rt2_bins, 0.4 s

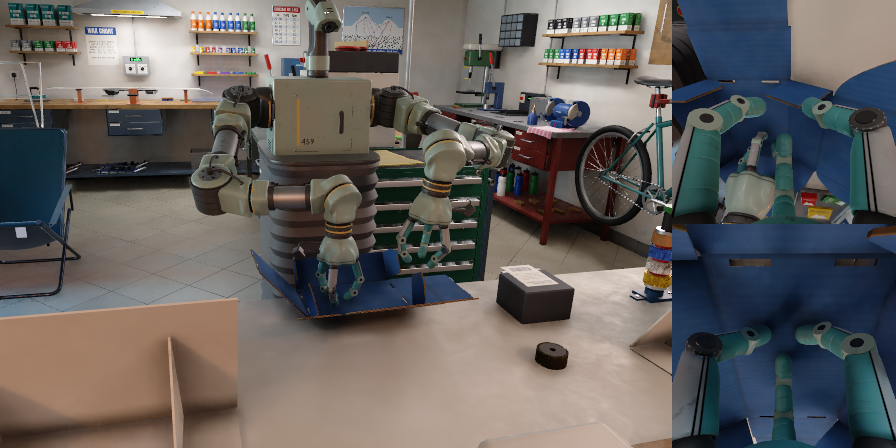R 473 -46 865, 1 0 -100, -88 47 -1, 28, tips 0 -23 144, 19 11 144, -19 11 144. L 530 127 972, -10 -10 -99, 85 50 -14, 41, tips 0 29 146, 25 -14 146, -25 -14 146. Base. Camera 1543 -328 1393, -92 24 -30, 24 97 2

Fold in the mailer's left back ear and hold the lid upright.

0 128 128 128 128 128 128 187 128 128 128 128 128 128 128 128 128 130 129 90 128 128 126 207 128 122 127 121 132 126 135 132 126 128 128 128
